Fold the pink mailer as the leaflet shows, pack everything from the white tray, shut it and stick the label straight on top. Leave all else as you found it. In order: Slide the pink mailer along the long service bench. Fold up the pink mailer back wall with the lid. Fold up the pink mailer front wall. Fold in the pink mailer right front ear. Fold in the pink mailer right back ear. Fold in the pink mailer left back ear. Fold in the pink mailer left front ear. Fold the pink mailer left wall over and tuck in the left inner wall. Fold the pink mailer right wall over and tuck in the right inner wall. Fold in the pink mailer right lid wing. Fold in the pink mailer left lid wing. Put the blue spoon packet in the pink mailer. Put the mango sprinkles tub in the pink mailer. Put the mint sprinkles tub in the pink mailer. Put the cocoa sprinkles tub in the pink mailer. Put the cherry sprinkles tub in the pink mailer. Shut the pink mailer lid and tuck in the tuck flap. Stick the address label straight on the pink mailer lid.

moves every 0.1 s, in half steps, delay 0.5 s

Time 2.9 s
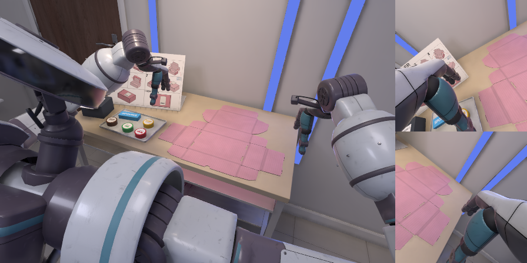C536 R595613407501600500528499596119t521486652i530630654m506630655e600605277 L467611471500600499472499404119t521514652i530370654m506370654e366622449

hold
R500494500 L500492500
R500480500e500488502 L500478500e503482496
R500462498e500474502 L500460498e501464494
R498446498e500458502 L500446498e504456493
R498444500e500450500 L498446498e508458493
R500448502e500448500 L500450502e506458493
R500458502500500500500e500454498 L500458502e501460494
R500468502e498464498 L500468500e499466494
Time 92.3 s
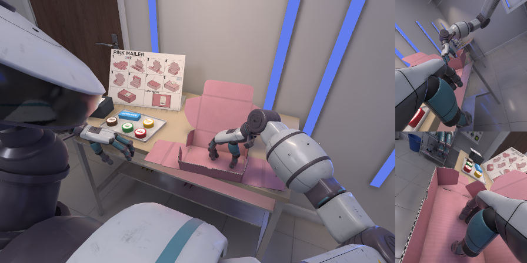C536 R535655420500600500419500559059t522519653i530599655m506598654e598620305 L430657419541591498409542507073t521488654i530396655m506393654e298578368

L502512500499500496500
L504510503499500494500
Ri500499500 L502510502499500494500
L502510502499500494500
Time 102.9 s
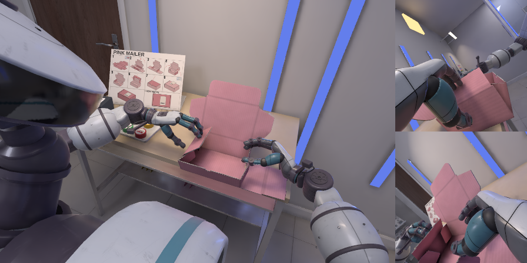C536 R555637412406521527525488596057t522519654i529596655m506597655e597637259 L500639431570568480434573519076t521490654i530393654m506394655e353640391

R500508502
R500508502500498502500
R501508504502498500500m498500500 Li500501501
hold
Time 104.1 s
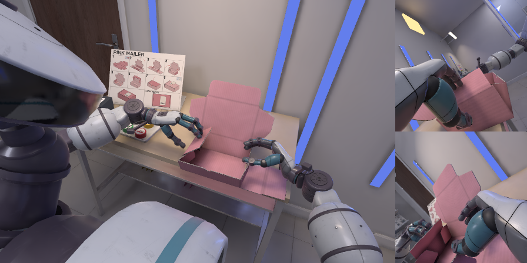C536 R555638413406522527523481596052t522522653i530594655m506595654e594641261 L500639431570568480434573519076t521490654i530394655m506394655e353640391

hold
hold
hold
R500494502t500496500i500503500m499502499
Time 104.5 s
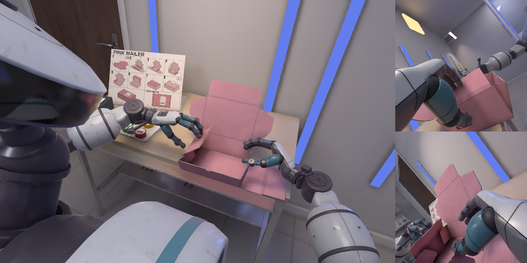C536 R555639413406522527522478595052t521522654i530594655m506595655e592644261 L500639431570568480434573519076t521490654i530394654m506394655e353640391

R500482502t500492500i500507500m499507499
R500482500496502501500t501490500i500510500m499512499
R499490496t501489500i500511500m501512500
R499496494498504502500t500489500i500511500m501511500
R499498496498504502500t500488501i500511500m501510501
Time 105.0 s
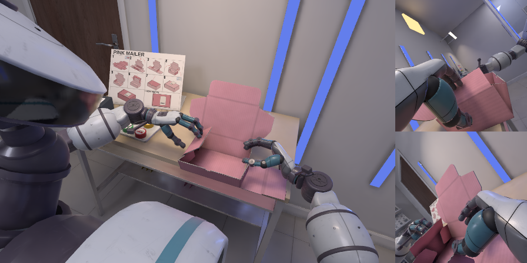C536 R556639413406521526521477595052t521522653i530594655m505594655e592644262 L500639431570568480434573519076t521490654i530394654m506394655e353640391

R501500496498504502500t500488500i500510500m501510500
R500498498498504502500t500489500i500510500m500510500
R499498496496502501500t501494501i500506501m500510500 Li500500501
R499498496496502501500t500489499i500510499m500511500
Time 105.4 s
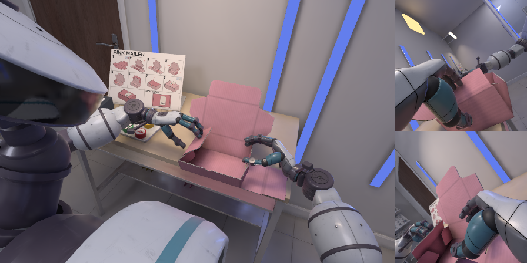C536 R555636413406522527522479595072t522512653i530605655m504606654e594642261 L500639431570568480434573519076t521490654i530394654m506394655e353640391

R501498496498504500500t500492498i500508498m500508500 Li500501500
R501498496498504500500m500505500
R499498496498502502500e510486490
R499498496498502502500i500501500e510486492 Li500502500
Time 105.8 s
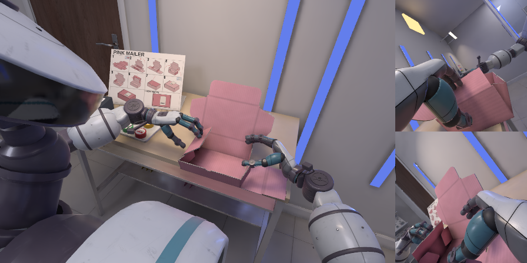C536 R555635412407521529525481595101t521497653i530619655m506618654e594641259 L500639431570568480434573519076t521490654i530394654m506394655e353640391

R501498496498504502500
R499498496498504502500
R499500496498504500500 Li500503500
R499498496498502500500
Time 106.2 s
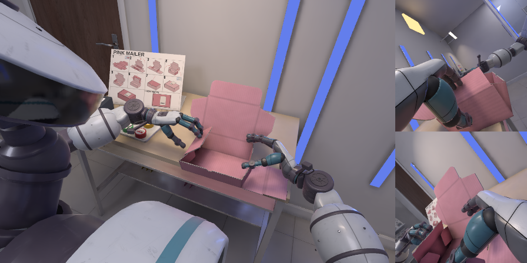C536 R555635411407521531527483595119t522487652i530629653m506630654e596639257 L500639431570568480434573519076t521490654i530393655m506394655e353640391

R501498496496502501500
R501498496496504501500
R499498496498504502500
hold
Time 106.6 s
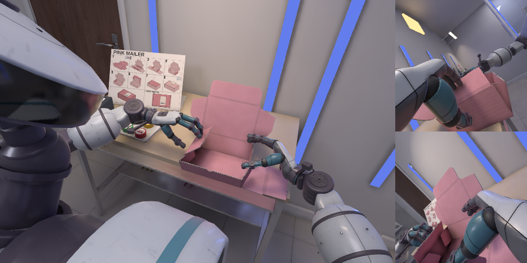C536 R555634410408521533530485594119t521486652i530630653m506630655e597636255 L500639431570568480434573519076t521490654i530393655m506394655e353640392

R500500498498502500500
hold
R500504500
R500508500
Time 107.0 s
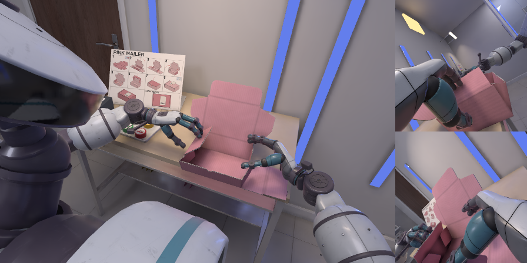C536 R555634410408521534532488594119t521486652i530630653m506630655e599634253 L500639431570568480434573519076t521490654i530394655m506394655e353640392

hold
hold
hold
hold
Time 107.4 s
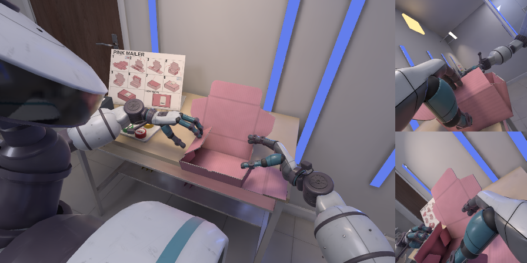C536 R555634409409522535534489593119t521486652i530630653m506630655e600632252 L500639431570568480434573519076t521490654i530394655m506394655e353640392

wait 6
R502506500
R504512499502500500500
R505516497502502500500
R505514495
hold
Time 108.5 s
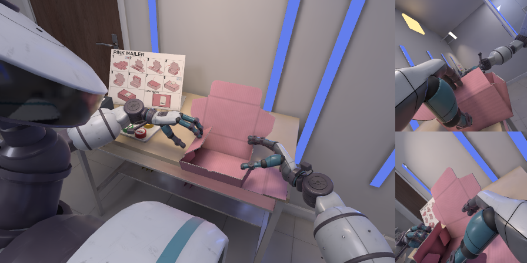C536 R555635409409522535534489593119t521486652i530630653m506630655e599633252 L500639431570568480434573519076t521490654i530394655m506394655e353640392

hold
Rt497500500
Rt496500500 Li501501500
hold
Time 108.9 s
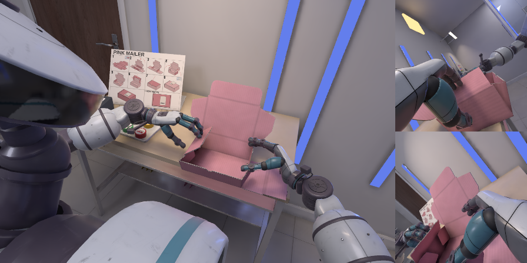C536 R556637409409521536534488593119t523486652i530630653m506630655e598635251 L500639431570568480434573519076t521490654i530394655m506394655e353640392

Rt496500499
Rt495500499 Li500501500
hold
hold
hold
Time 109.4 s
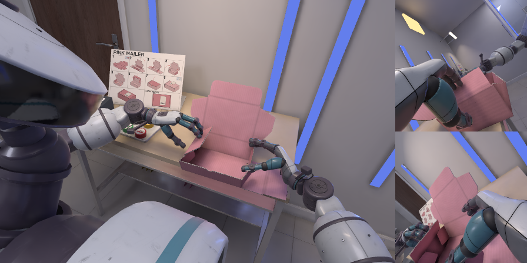C536 R556637408409521536534488593119t523486652i530630653m506630655e598635251 L500639431570568480434573518076t521490654i530394655m506394655e353640392

hold
Rt496500499
R498504500t496502500
R498508500t496504501
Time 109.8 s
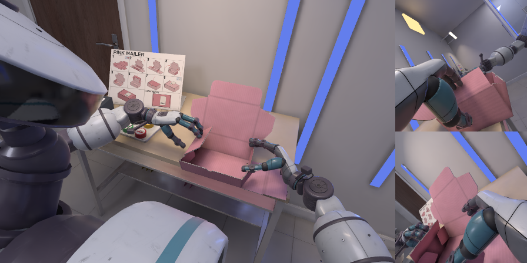C536 R556637408409521536534488593119t522487652i530630653m506630655e598635251 L500639431570568480434573518076t521490654i530394655m506394655e353640392

R498512500t494505500m500499500
Rt495503500
Li500501500
Rt494500499 Li500500501
Rt493500499 Li500500501
Li500499500
Rt495509502i500494501m499497500
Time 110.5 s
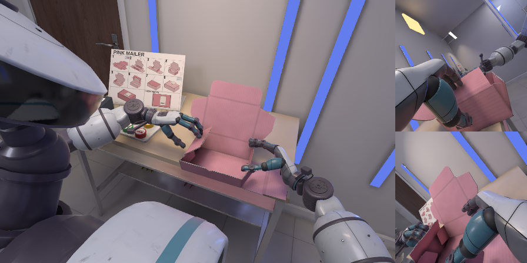C536 R556638408409521536534488593119t523491652i530630653m506631654e598635251 L500639431570568480434573519076t521490654i530394655m506394655e353640392

Rt497510501i500490501m499494500 Li500500499
Rt497508501i500489501m499491500
R500508502502500500500i500490500m499488500
R500508500502500500500t497503500i500495500m499487501 Li500499500
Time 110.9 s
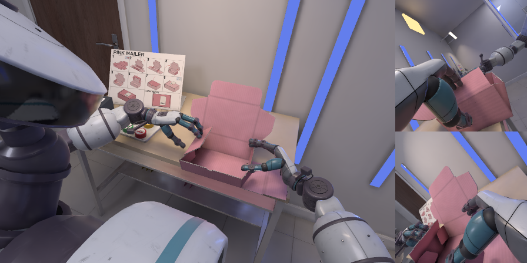C536 R556638408409522536534488593117t524493652i530630653m507631654e598635251 L500639431570568480434573519076t521490654i530394655m506394655e353640392

R498506500502500500500i500495500m499487501
R498506500t496503499i500496500m498494500
R498506500502500500500m498495500
Rm499495500
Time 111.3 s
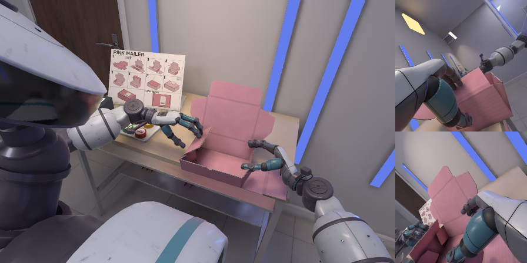C536 R556638408409522536534488593102t524501654i530620655m507627654e598635251 L500639431570568480434573519076t521490654i530394654m506394655e353640392

Rt497506500i500496500m499497500
R500508500500500500500t497514500i500491500m499494500
R500508500502500498500t497516500i500490500m499493500 Li500498501
Rt497507500i500497500m499493500
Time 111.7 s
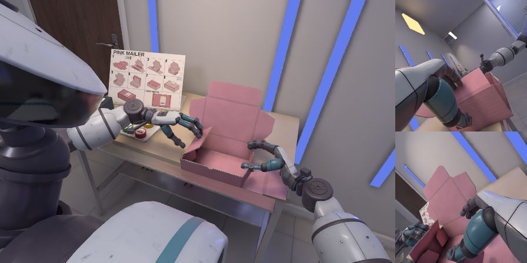C536 R556638408409521537534487593090t525504654i530612655m507616655e597636251 L500639431570568480434573519076t521490654i530394654m506394655e353640392

Rt498498500i500503500m499497500
R500506500500498500500t498493500i500505500m499499500 Li501500500
Rt498492500i500505500m499500500
R498506500t498493500m499501500
